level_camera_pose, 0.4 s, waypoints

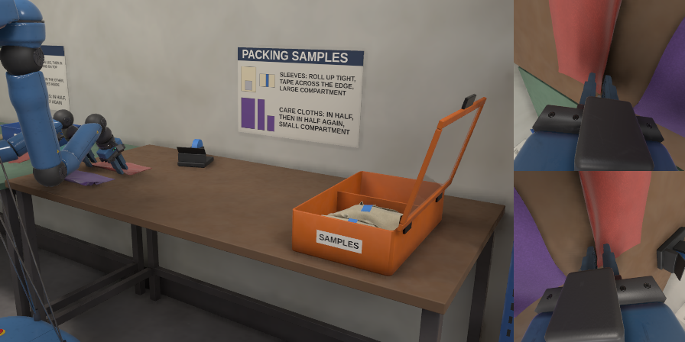R -528 538 1961, 27 88 40, 48 -48 73, 16. L -682 538 2064, 27 87 41, -48 49 -73, 16. Base. Camera 560, 0 27 96, 100 0 0
R368635740527588540548452573016 L330634766527587541452549427016 B500500500

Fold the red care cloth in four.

R366635737522592532551461577019 L328634763522592533449540424019
